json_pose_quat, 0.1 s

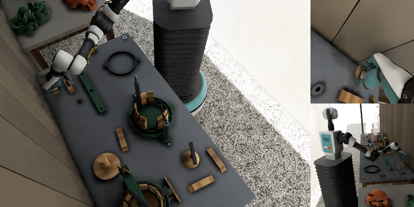R 435 -675 82, -16 -8 -98, 47 -88 0, 14, tips 15 26 124, 15 67 125, 7 43 72, -10 40 64, -22 39 58. Base. Camera 1099 -182 1104, -48 1 -87, 4 100 -1
{"arm": {"position": [0.435, -0.675, 0.082], "rotation": [0.020, 0.967, 0.240, -0.087], "gripper": 0.014, "thumb": [0.015, 0.026, 0.124], "index": [0.015, 0.067, 0.125], "middle": [0.007, 0.043, 0.072], "ring": [-0.010, 0.040, 0.064], "little": [-0.022, 0.039, 0.058]}, "base": [0.000, 0.000, 0.000]}

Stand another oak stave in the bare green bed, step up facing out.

{"arm": {"position": [0.435, -0.673, 0.086], "rotation": [0.020, 0.966, 0.242, -0.085], "gripper": 0.000, "thumb": [0.016, 0.038, 0.122], "index": [0.017, 0.056, 0.123], "middle": [0.007, 0.043, 0.069], "ring": [-0.010, 0.040, 0.061], "little": [-0.021, 0.040, 0.056]}}
